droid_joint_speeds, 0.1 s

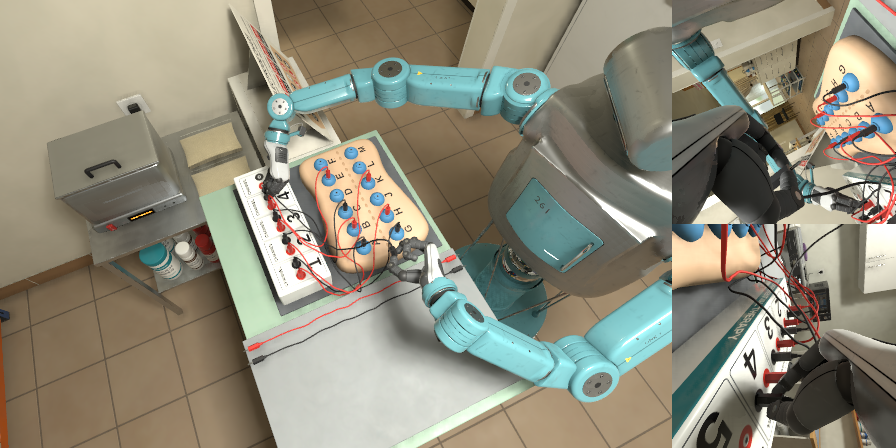R joints 80 58 -76 38 142 -63 -125, 624 -501 967, 61 -2 -80, 23 96 15, 0, tips 12 35 124, 16 55 126, 6 44 65. L joints 69 5 -45 79 100 -70 -124, 500 -136 1104, 41 -82 -39, 90 43 4, 2, tips 18 -34 107, 19 -56 108, 6 -46 62. Torso joints 302. Base. Camera 757 87 1896, -22 -39 -89, -83 56 -3

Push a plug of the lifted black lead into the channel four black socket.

[0.00, 0.03, 0.00, 0.06, 0.00, 0.03, 0.02, 0.86, -0.009, -0.024, 0.001, -0.004, 0.025, -0.002, 0.000, -0.014, 0.039, -0.01, 0.01, 0.00, 0.02, 0.00, 0.00, 0.01, 1.00, 0.000, 0.000, 0.000, 0.000, 0.000, 0.000, 0.000, 0.000, 0.000, 0.000, 0.000, 0.000, 0.00]
